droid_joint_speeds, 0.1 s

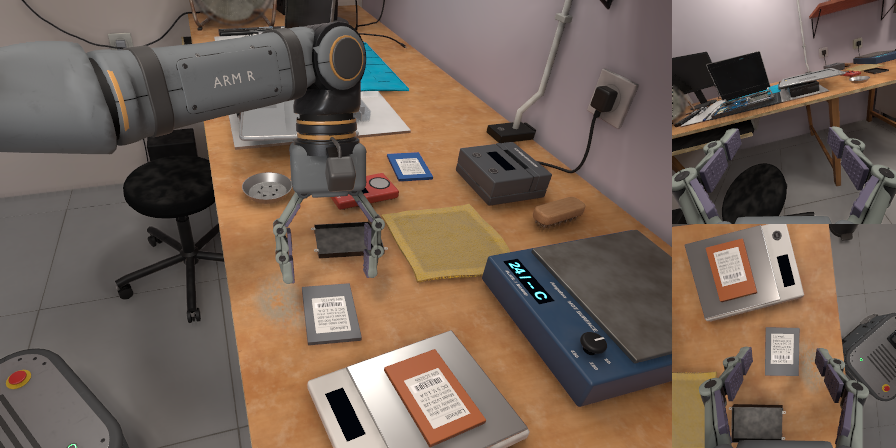R joints 12 35 72 17 -98 -58, 413 -517 82, -23 -25 -94, -74 68 0, 82. L joints -21 31 73 150 -55 37, 431 295 100, 79 -61 -7, -61 -76 -21, 106. Torso joints 738. Camera 102 -772 455, 62 49 -61, 64 -77 3

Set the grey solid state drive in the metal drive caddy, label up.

[-0.01, 0.02, 0.04, 0.02, -0.03, 0.01, 0.23, -0.01, 0.01, 0.02, 0.01, 0.01, 0.00, 0.00, -0.091]
